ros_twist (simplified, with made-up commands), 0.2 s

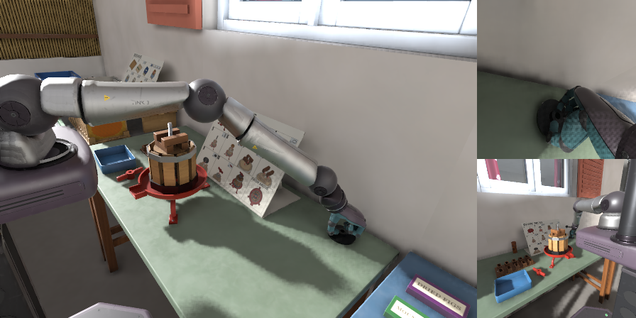R 717 -367 4, 0 0 -100, 88 -47 0, 12, tips 18 28 107, 18 64 108, 6 44 69, -10 40 61, -21 39 55. Base. Camera 64 -661 569, 56 69 -46, 79 -61 5

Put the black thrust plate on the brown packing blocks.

twist: {linear: {x: -0.035, y: 0.032, z: 0.171}, angular: {x: 0.00, y: 0.00, z: 0.00}}
gripper: {position: 0.000}
thumb: {thumb_x: 0.000, thumb_y: 0.000, thumb_z: 0.000}
index: {index_x: 0.000, index_y: -0.001, index_z: -0.006}
middle: {middle_x: 0.000, middle_y: 0.000, middle_z: -0.006}
ring: {ring_x: 0.000, ring_y: 0.000, ring_z: -0.008}
little: {little_x: -0.004, little_y: -0.005, little_z: -0.005}
cmd_vel: {linear: {x: 0.000, y: 0.000}, angular: {z: 0.00}}
